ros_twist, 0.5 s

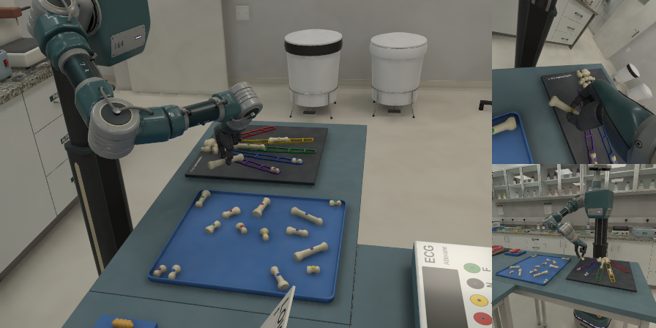R 367 37 61, -1 0 -100, -80 60 1, 1, tips 15 36 124, 16 58 125, 7 45 63, -10 42 56, -22 42 50. Base. Camera 1037 -984 687, -45 76 -47, 87 48 -6

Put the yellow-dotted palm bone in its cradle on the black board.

twist: {linear: {x: -0.043, y: 0.272, z: -0.004}, angular: {x: -0.02, y: 0.02, z: -0.75}}
gripper: {position: 0.000}
thumb: {thumb_x: 0.000, thumb_y: 0.000, thumb_z: 0.000}
index: {index_x: 0.000, index_y: 0.000, index_z: 0.000}
middle: {middle_x: 0.000, middle_y: 0.000, middle_z: 0.000}
ring: {ring_x: 0.000, ring_y: 0.000, ring_z: 0.000}
little: {little_x: 0.000, little_y: 0.000, little_z: 0.000}
cmd_vel: {linear: {x: 0.000, y: 0.000}, angular: {z: 0.000}}
